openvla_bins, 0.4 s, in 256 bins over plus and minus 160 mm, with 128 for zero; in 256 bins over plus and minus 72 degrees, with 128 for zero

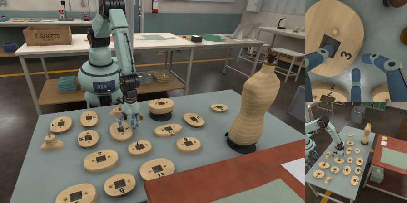R -112 125 983, -2 86 50, 93 -17 33, 48, tips 0 -54 147, 18 10 147, -18 10 146. Base. Camera 635, 3 -87 -49

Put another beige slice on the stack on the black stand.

128 141 135 128 128 128 86 128 128 128 128 128 128 128 128 128 128 128 128
